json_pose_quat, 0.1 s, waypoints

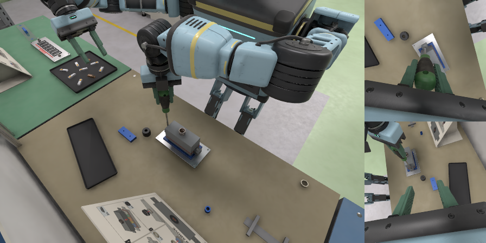R 503 -261 1166, 6 66 -75, 100 -9 1, 49. L 426 -51 1052, -1 1 -100, -74 67 1, 33. Base. Camera 731 288 1504, -47 -41 -78, -65 76 -1
{"right": {"position": [0.503, -0.261, 1.166], "rotation": [0.235, -0.689, -0.634, -0.262], "gripper": 0.049}, "left": {"position": [0.426, -0.051, 1.052], "rotation": [0.001, 0.405, -0.914, -0.008], "gripper": 0.033}, "base": [0.000, 0.000, 0.000]}

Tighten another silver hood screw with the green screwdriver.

{"right": {"position": [0.503, -0.260, 1.166], "rotation": [0.232, -0.692, -0.632, -0.260]}, "left": {"position": [0.426, -0.050, 1.051], "rotation": [0.001, -0.058, -0.998, -0.003], "gripper": 0.000}}
